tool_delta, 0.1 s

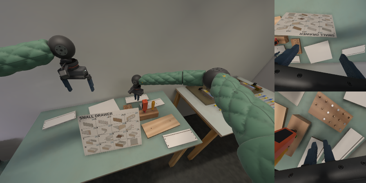R -2 625 669, 0 100 0, -87 0 50, 17. L -301 314 414, 0 100 0, -100 0 -1, 110. Base. Camera 800, 0 62 78, 100 0 0

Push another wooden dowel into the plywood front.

R504535542500500500500 L500500500500500500500
